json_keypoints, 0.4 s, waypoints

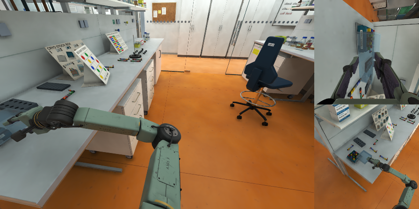R 744 332 116, 47 81 -35, 18 30 94, 42. Base. Camera 238 -32 453, 76 -30 -57, -36 -93 0
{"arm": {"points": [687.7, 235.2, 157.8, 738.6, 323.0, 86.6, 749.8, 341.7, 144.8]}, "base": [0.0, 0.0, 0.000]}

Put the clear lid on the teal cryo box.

{"arm": {"points": [711.2, 321.1, 155.7, 763.5, 410.6, 89.7, 772.7, 426.2, 139.2]}, "base": [0.1, 0.0, 0.000]}
